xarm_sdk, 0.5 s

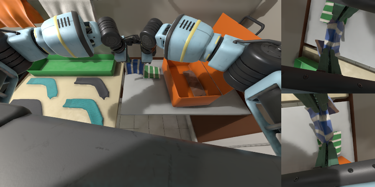R 633 69 950, 40 19 -90, 88 17 43, 3. L 617 157 958, 46 -12 -88, -88 -17 -43, 3. Base. Head 9 57. Camera 179 11 1307, 53 9 -84, 16 -99 0
right.set_servo_cartesian([633.1, 69.2, 949.8, 154.2, -5.5, 103.8])
right.set_gripper_position(24)
left.set_servo_cartesian([617.1, 156.5, 957.5, -153.7, -10.8, -84.5])
left.set_gripper_position(26)
base.move(0.0, 0.0, 0.0)
head.move(9.3, 57.3)

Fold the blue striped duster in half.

right.set_servo_cartesian([704.6, 93.5, 930.5, 136.1, -7.0, 107.8])
right.set_gripper_position(6)
left.set_servo_cartesian([685.7, 180.6, 938.6, -136.0, -5.6, -84.1])
left.set_gripper_position(0)
head.move(9.2, 57.3)
